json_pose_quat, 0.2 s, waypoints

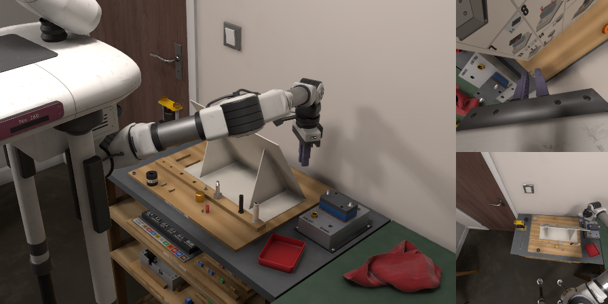R 809 -197 148, 1 1 -100, 54 84 1, 14. Base. Camera -409 -1055 1018, 63 60 -50, 69 -72 0
{"arm": {"position": [0.809, -0.197, 0.148], "rotation": [0.002, 0.283, 0.959, 0.005], "gripper": 0.014}, "base": [0.000, 0.000, 0.000]}

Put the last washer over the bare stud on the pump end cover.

{"arm": {"position": [0.796, -0.245, 0.157], "rotation": [0.001, 0.289, 0.957, 0.002], "gripper": 0.011}}
